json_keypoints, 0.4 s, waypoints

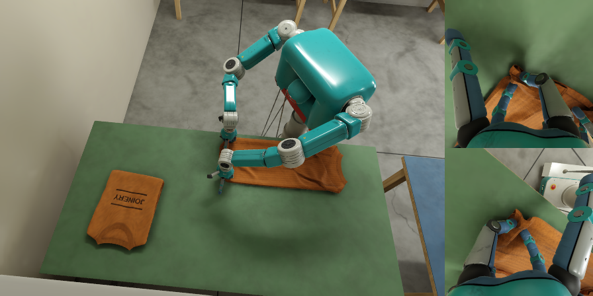R 456 -40 17, 0 1 -100, -77 64 1, 11, tips 0 -13 124, 96 0 108, 0 11 124, -92 0 112. L 565 146 16, 1 0 -100, 77 -64 1, 10, tips 0 10 124, 93 0 111, 0 -13 123, -93 0 111. Base. Camera 844 613 1353, -22 -41 -88, -91 42 3
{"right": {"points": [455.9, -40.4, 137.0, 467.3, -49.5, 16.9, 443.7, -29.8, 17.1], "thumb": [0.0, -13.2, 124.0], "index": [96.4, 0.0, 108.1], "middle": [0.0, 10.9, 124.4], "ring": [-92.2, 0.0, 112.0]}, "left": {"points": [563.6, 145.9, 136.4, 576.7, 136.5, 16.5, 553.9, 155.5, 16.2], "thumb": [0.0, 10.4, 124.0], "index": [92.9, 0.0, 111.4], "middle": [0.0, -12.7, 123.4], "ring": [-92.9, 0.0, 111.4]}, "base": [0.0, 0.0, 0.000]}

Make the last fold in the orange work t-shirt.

{"right": {"points": [452.1, -37.4, 133.6, 458.7, -43.2, 13.5, 443.3, -30.4, 13.7], "thumb": [0.0, -12.8, 123.4], "index": [96.6, 0.0, 107.9], "middle": [0.0, 0.5, 125.4], "ring": [-95.9, 0.0, 108.1]}, "left": {"points": [561.4, 149.1, 134.1, 570.3, 143.1, 14.1, 554.9, 155.9, 14.0], "thumb": [0.0, 10.3, 123.7], "index": [95.8, 0.0, 108.7], "middle": [0.0, -3.7, 123.0], "ring": [-96.3, 0.0, 108.5]}, "base": [0.2, 0.0, 0.000]}
